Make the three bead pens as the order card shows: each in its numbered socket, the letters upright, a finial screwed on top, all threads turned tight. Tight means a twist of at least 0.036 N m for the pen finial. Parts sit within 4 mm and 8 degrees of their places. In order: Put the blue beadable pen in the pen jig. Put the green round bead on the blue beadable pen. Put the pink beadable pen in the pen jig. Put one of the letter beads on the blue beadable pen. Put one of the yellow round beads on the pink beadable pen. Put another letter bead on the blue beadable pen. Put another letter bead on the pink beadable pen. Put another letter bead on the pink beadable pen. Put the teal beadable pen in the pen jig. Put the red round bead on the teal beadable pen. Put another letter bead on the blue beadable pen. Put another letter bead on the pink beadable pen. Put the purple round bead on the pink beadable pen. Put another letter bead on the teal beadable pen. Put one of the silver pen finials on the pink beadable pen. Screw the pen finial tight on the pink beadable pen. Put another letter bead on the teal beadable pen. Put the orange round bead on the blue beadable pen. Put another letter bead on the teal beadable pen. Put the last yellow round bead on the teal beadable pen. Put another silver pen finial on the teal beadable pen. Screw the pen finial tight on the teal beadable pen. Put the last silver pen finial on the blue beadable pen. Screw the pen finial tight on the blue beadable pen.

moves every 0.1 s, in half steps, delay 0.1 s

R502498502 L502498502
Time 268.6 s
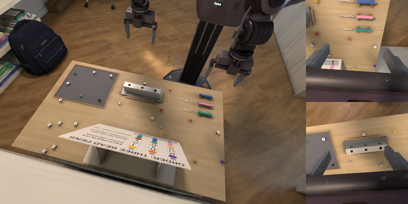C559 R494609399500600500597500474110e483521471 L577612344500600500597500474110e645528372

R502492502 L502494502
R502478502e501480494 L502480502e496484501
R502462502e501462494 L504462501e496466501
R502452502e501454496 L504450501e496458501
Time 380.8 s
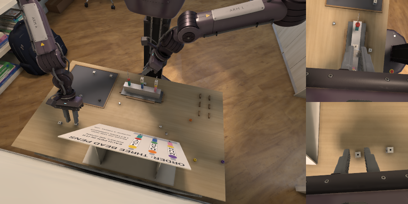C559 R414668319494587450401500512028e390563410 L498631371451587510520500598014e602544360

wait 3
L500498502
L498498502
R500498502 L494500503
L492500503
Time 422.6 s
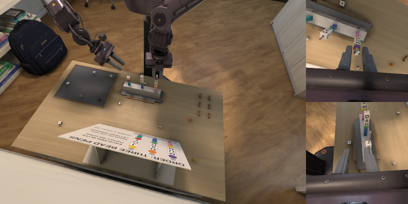C559 R471639385575564483478500402028e378553446 L514635367500600500600500504020e567513357

L502500500500416500500e513516492
L502500500500400500500
L502498502500396500500
L502498502500396500500
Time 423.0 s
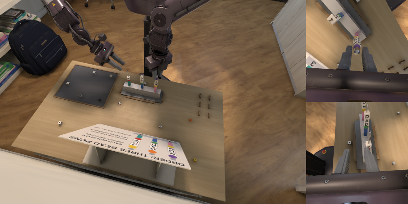C559 R471639385575564483478500402028e378553446 L514635366500600500579499562020e569516356

L502500502498396500500e511520492
L502500502498396500500
L502500502500398500500
L502500502500396500500e511520494
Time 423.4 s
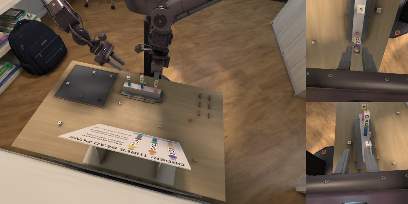C559 R471639385575564483478500402028e378553446 L514635367500600500511500599020e572521354

L502500502498396500500
L500498502498396500500
L502498502500396500500
L502498502500396500500e508516497
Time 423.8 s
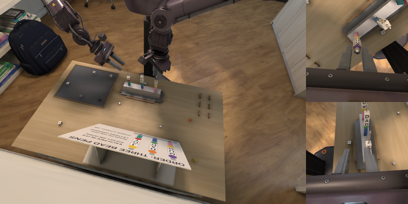C559 R471639385575564483478500402028e378553446 L514635366500600500437500577020e575526353

L502500502500396500500
L502500502500398500500
L502500502500398500500
L502498502498396500500e506516497
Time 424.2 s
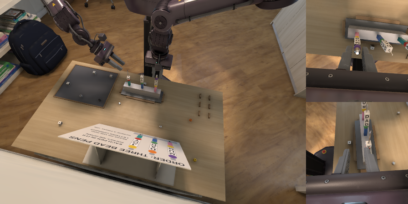C559 R471639385575564483478500402028e378553446 L514635366500600500400500509020e578530352

L502498502498396500500
L502500502500396500500
L502500502500396500500e504518497
L502500502500396500500
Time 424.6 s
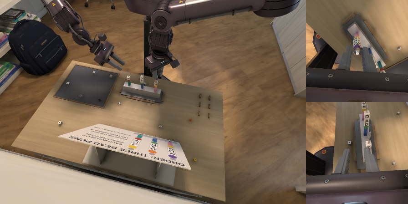C559 R471639385575564483478500402028e378553446 L514635367500600500424500435020e579535352

L502500502500396500500
L502500502500396500500e504514497
L502498502500396500500e496496501
L502498500500396500500e494490501
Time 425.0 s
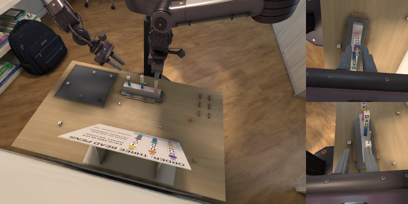C559 R471639384575564483478500402028e378553446 L514635367500600500493500400020e580538352

L502498502500398500500
L500498502500396500500e502512500
L502500502500404500500
L502498502500440500500
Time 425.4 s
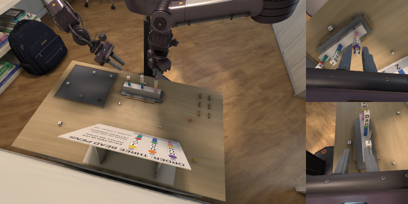C559 R471639385575564483478500402028e378553446 L514635366500600500566500425020e580538352

hold
hold
L502500502500500500480
hold
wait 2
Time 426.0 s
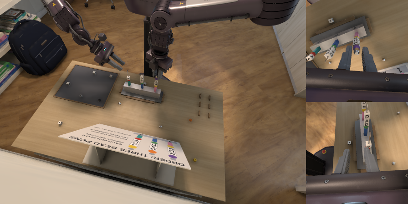C559 R471639385575564483478500402028e378554447 L514635366500600500578500437020e581540352

hold
hold
L502500502500508500500
L502500502500544500500
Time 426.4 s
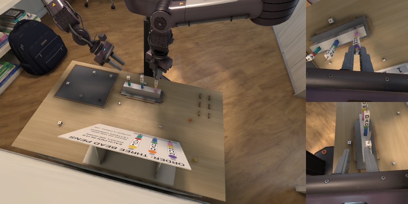C559 R471639385575564483478500402028e378554446 L514635367500600500578500437011e581540351

L502500502500584502500e498484500
L502500502500600502500
L502500502500602500500
L502500502500604500500e492482501
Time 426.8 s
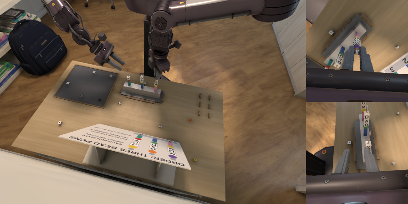C559 R471639384575564483478500402028e378553446 L514635367500600500535500406011e580537352

L500500502500604500500
L502500502500604500500
L502500502500604500500e492482503
L502500502500604500500
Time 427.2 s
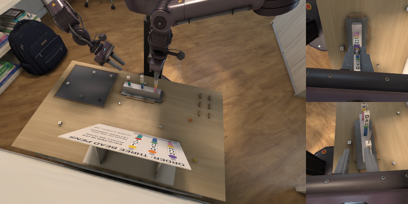C559 R471639385575564483478500402028e378553446 L514635367500600500458500409011e578533352

L502500502500604500500
L502500502500604502500e492482503
L502500502500604502500
L502500502500604500500
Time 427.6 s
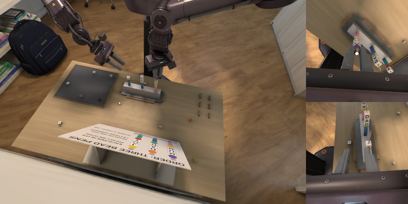C559 R471639385575564483478500402028e378553446 L514635367500600500406500466011e577529353

L502500502500602500500e487478506
L502500500500602500500
L502500502500604500500
L502500502500604500500e488480504
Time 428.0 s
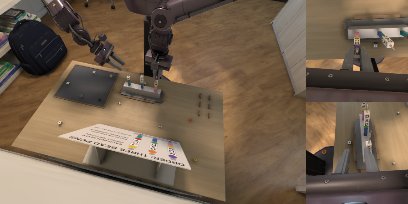C559 R471639385575564483478500402028e378553446 L514635367500600500410500544011e574524354

L502500502500604500500
L502500502500604500500
L502500500500604502500e489478508
L502500500500604500500
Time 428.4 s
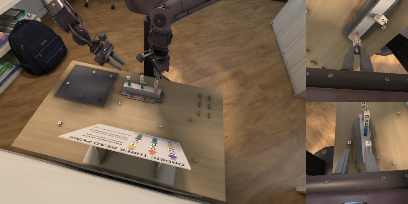C559 R471639385575564483478500402028e378553446 L514635367500600500468500595011e572520355

L502500502500604500500
L502500502500604500500e494492503
L502500502500604500500
L502500500500602500500e494492503
